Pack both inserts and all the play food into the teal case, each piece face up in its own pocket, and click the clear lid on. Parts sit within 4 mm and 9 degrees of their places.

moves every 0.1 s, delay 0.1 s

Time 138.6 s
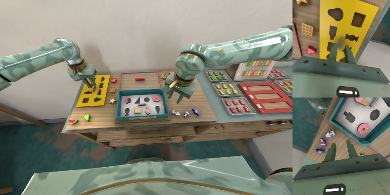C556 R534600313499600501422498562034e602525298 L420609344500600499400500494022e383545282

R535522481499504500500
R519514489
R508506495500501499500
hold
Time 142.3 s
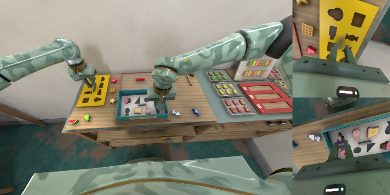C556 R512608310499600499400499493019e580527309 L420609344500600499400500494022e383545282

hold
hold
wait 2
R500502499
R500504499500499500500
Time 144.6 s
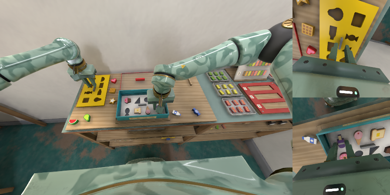C556 R512612310499600500400499492025e580529310 L420609344500600499400500494022e383545282

R509470522504499501500
R516481538506498501500
R522491552508497501522
R526497560510497501500
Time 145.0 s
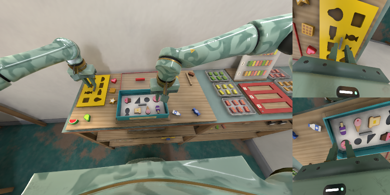C556 R516601319498600506400499491025e585522307 L420609344500600499400500494022e383545282

R527499563511497501500
R528499564511497501500
R528500564511496501500
R528501565511496501500
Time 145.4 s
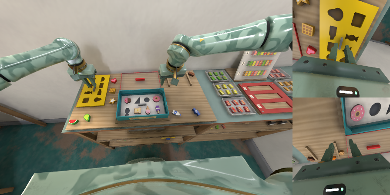C556 R527600345496598519401499486047e590523305 L420609344500600499400500494022e383545282

R526507563511497501500
R524515558511497501500
R520519547509497501500
R514516532507498501500
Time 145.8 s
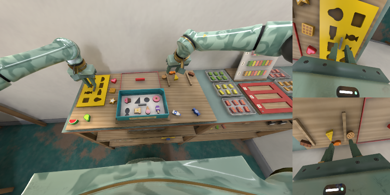C556 R538603371493594533402499481047e591529305 L420609344500600499400500494022e383545282

R507511518
hold
hold
hold
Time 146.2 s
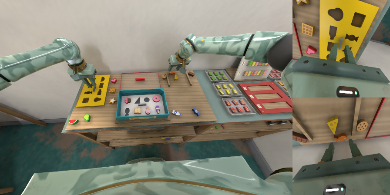C556 R542608380492592538402499480047e590534306 L420609344500600499400500494022e383545282

hold
hold
R499504500
R499509500
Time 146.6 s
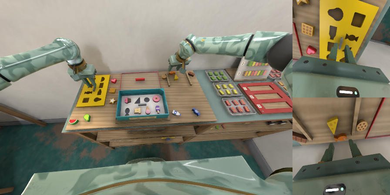C556 R541608380492592538402500480047e590534306 L420609344500600499400500494022e383545282

R499512500
R499512499
R500510499
R500506500
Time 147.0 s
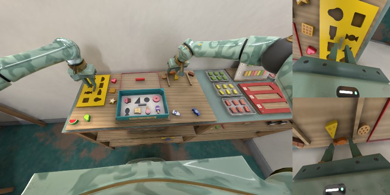C556 R541613380492592538402499480047e588536307 L420609344500600499400500494022e383545282

R500503500
R500501499
hold
hold
R501499500500500500490
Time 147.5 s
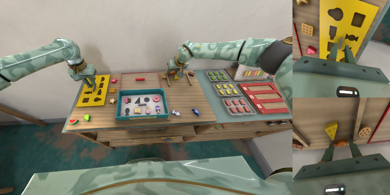C556 R541615380492592538402499480047e588538307 L420609344500600499400500494022e383545282

hold
hold
hold
R500499499500500500495
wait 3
R500491499
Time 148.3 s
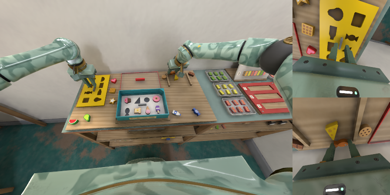C556 R541615381492592538402499480041e588538307 L420609344500600499400500494022e383545282

R499480498
R493467493501504500500
R486461486500510500500
R474469473500519500500
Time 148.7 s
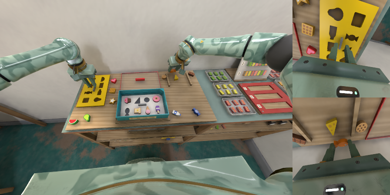C556 R540607379492592539402499482041e589533306 L420609344500600499400500494022e383545282

R463483460500527500500
R455494452500532500500
R452498449500535500500
R451500447500536500500
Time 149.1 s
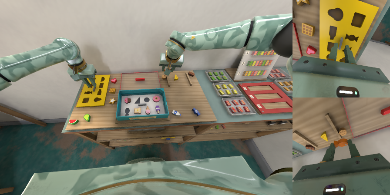C556 R526598365505592539401499517041e582524308 L420609344500600499400500494022e383545282

R451500446500535500500
R451499446499535500500
R450500445499536501500
R450500445500535501500
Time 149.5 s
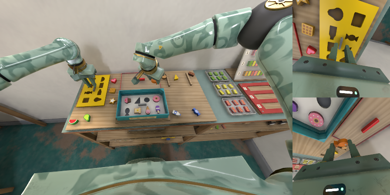C556 R506599342524592531422499563041e559522312 L420609344500600499400500494022e383545282

R450500445500535500500
R451502446500535500500
R453507448500533501500
R462516458500526501500
